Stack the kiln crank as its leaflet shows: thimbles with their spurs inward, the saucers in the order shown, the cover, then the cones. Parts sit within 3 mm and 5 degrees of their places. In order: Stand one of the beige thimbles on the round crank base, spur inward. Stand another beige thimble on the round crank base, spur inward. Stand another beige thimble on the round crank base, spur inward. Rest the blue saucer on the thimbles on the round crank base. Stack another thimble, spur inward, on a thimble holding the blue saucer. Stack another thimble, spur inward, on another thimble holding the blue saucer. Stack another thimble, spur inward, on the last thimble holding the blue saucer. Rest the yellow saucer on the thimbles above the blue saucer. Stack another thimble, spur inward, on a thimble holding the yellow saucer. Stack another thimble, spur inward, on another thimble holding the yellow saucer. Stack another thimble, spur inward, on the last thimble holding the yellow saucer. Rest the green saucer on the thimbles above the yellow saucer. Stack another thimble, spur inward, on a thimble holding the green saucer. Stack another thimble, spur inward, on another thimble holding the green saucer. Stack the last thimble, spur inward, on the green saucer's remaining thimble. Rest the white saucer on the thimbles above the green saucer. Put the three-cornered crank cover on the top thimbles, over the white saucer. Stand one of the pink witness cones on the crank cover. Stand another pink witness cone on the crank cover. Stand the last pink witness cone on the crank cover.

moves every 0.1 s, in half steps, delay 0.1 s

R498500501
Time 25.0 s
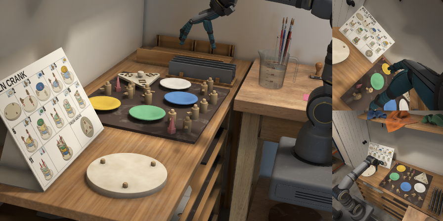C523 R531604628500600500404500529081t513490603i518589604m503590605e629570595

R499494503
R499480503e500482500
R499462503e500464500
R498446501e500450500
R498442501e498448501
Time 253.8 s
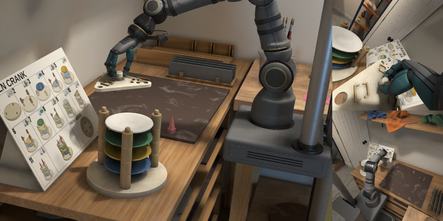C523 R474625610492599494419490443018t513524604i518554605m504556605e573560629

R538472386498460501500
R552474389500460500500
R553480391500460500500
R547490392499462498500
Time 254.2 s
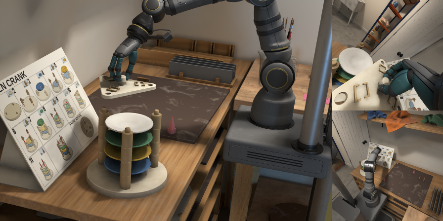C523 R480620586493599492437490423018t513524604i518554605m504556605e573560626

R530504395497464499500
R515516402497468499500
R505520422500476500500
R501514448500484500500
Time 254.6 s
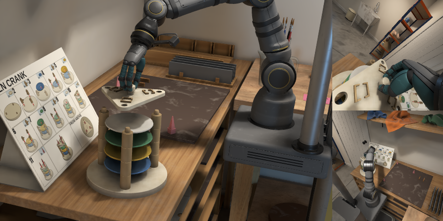C523 R486621567496599490455489411018t513524604i518554605m504556605e567562624

R501506474
R500500493
hold
hold
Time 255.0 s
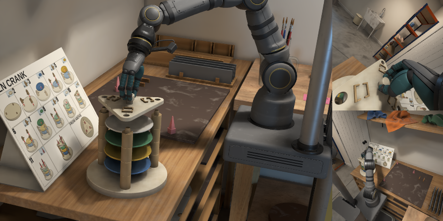C523 R486623562496599490460490409018t513524604i518554605m504555605e565563623

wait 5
R500496504
hold
hold
R502496503
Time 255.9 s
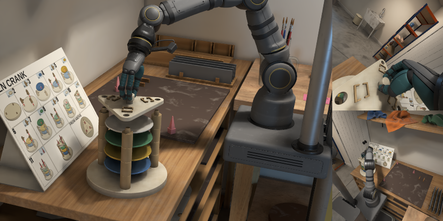C523 R486623562496599490460489409018t513524604i518554605m504556605e565563623

hold
hold
R502508503501496502500
R504518502505492504500
R504528502
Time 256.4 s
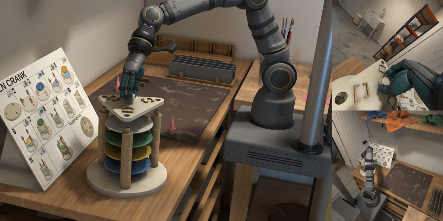C523 R486624562496599491461490409018t513524604i518554605m504555605e566563623

R501528502
R501526502
R499522503
R499516503
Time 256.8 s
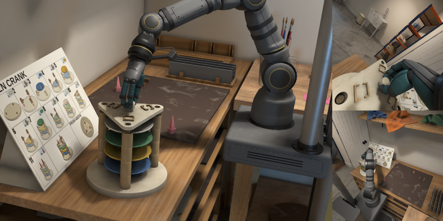C523 R486629562495600492463491407018t513524604i518554605m504555605e564564623

R500512504
R502506503
hold
hold
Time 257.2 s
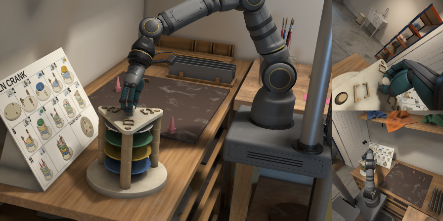C523 R486632562495600492463491408018t513524604i518554605m504556605e563564624

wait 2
R499500503t500509498i499494499m500496499
Rt500501500i500499500m500499500
Rt500499500i500501500m500501500
Rt500499500i500502500m500502500
Rt500498500i500502500m500503500
Rt500498500i500503500m500503500
Rt500495500i500504500m500504500
Rt500496500m500502500
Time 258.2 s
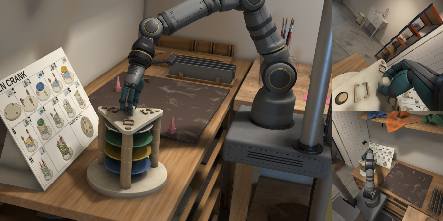C523 R486632563495600492463491408025t513521605i518558605m503559605e563564624

R501498502
Rt500499500
R502482503500498500500t500496500i500505500m500504500
R502454508
R509446527500492500500t500500499i500500499m500500499
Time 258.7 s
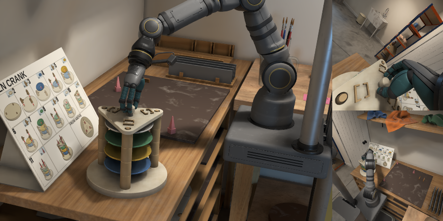C523 R486631563495600492463491407032t513517605i518562606m503562605e564564624

R522462552500484500500t500502500i500498500m500498500
R535496582502474499500t500502500
R543524602503466498500
R548542614503462498500
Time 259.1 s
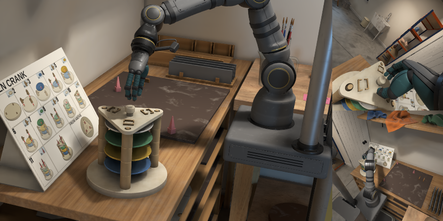C523 R491625572495600492474491404033t513517604i518562605m503562605e569561627

R551550619503460498500
R551554619503460498500
R551554619505458497500
R551558616505456497500
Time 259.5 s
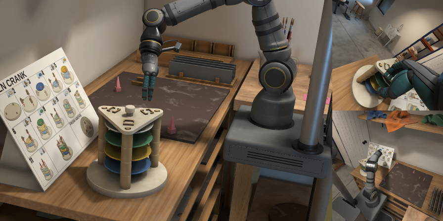C523 R498633590497600493494493400032t513517604i518562606m503562605e571561630

R550562614505454497500
R549566613505450497500
R547570609506446499500
R547572605506446499500
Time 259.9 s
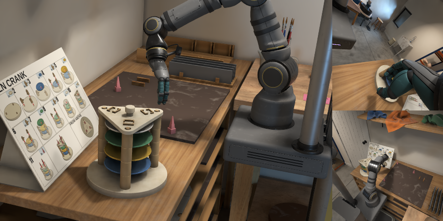C523 R507643610499600496521496402032t513517604i518562606m503562605e569563636

R546572599507446500500
R540562586504454500500
R529546564504464500500
R517528539503478501500
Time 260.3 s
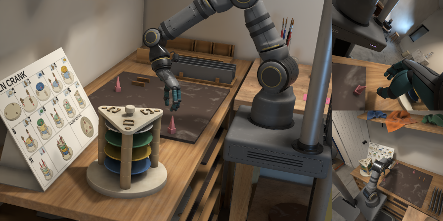C523 R516657630500600499553499415032t513517604i518562606m503562605e563567643

R509514518
hold
R501500502
hold
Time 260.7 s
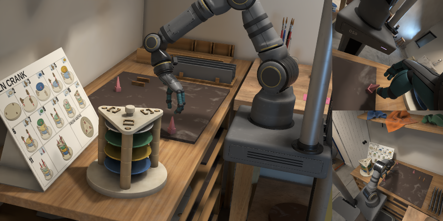C523 R517659633499600500559500419032t513517604i518562606m503562605e563568644

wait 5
R500500500
hold
hold
R498528501
R497556499501502497500
R497580499
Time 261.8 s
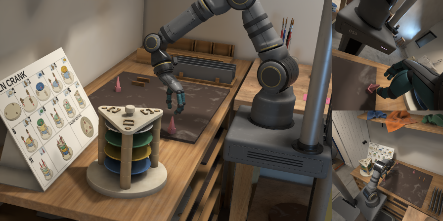C523 R517660633499600500559500419032t513517604i518562606m503562605e562568644

R500582500
R501568502
R501546502
R501522502
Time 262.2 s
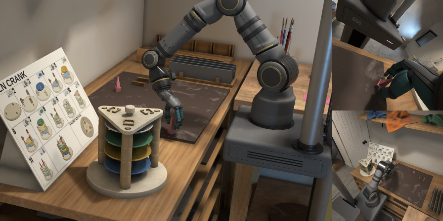C523 R517674633501600500558499419032t513517604i518562606m503562605e556574647

R500508500
hold
Rt500502500i500496500m500497500
Rt500508500i500491500m500491500
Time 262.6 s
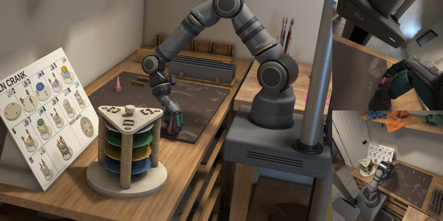C523 R517677633501600500558500419032t513517604i518562606m503562605e554576648

Rt500511500i500488500m500488500
Rt500510500i500494500m500494500
Rt500501500i500495500m500495500
Rt500503499i500496499m500498499
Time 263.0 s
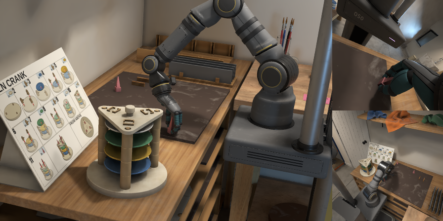C523 R517677633501600500558500419017t513524605i518553606m503553606e554576648

Rt501508497i499493497m500497498
Rt501513496i499492497m500497498
Ri499493497
Rt501513496i500491497m500495498
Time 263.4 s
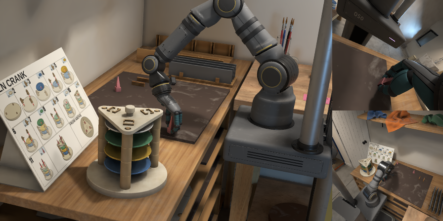C523 R517677633501600500558500419016t513524604i518552605m503552605e554576648

hold
hold
R501478502e509486488
R501452502
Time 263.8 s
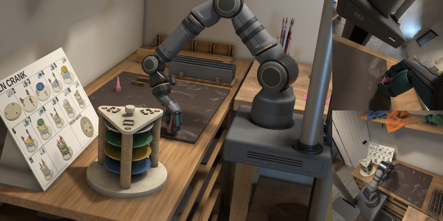C523 R517677633501600500558500419015t513524604i518552605m503552605e555575648

R500422500499498503500
R496404493
R490398476500500500500
R481404453499502498500
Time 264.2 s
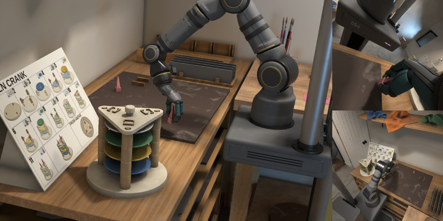C523 R517666632499600500559500419015t513524604i518552605m503552605e560570644

R472416426499504498500
R464426410499504498500
R462430399499506498500
R461432397
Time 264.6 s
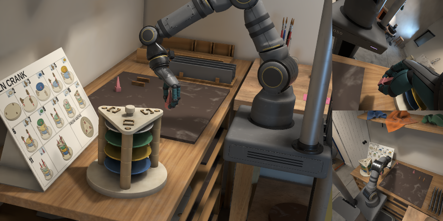C523 R513650621500600500557500418015t513524604i518552605m503552605e564566639

R461432397500506500500
R460434398
R460434398498506501500
R461434397
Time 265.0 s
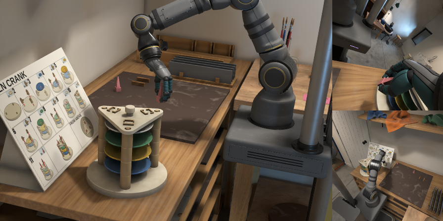C523 R506638603500600501555500416015t513524604i518552605m503552605e562566634

R466440397498506501500
R470452397
R480474398500506500500
R490494406
